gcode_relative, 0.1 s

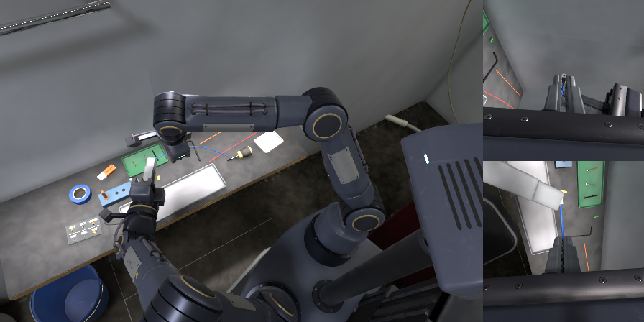R 520 68 239, 25 -8 -97, 92 -29 26, 1. L 530 130 229, 68 -73 -5, 5 -2 100, 5. Base. Camera 106 310 966, 31 -41 -86, -73 -68 7

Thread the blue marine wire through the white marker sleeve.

T1 G91 G1 X1.8 Y3.5 Z-0.5 A0.0 B0.0 C0.0 S2.7
T2 G91 G1 X0.0 Y0.0 Z0.0 A0.0 B0.0 C0.0 S7.0
